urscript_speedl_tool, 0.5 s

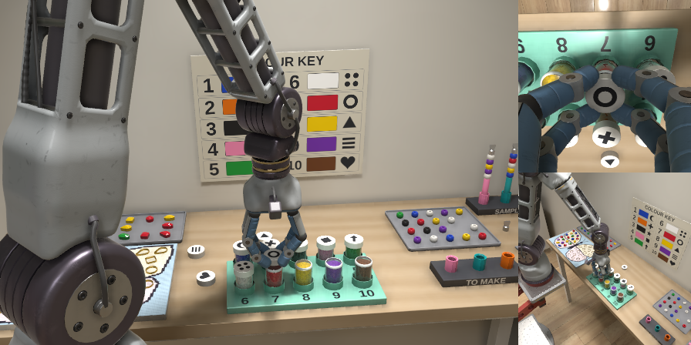R 13 452 709, 1 100 0, -100 1 -6, 10, tips 19 -12 146, 18 14 145, -18 13 146, -18 -12 146. Camera 537, -1 39 92, 100 3 0

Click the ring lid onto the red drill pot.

speedl(in_tool([0.000, 0.001, 0.035, 0.01, 0.01, 0.00]), a=5)
rq_move(255)
set_thumb([-0.001, 0.002, -0.002])
set_index([0.000, -0.005, -0.002])
set_middle([0.000, -0.004, -0.002])
set_ring([0.000, 0.004, -0.002])
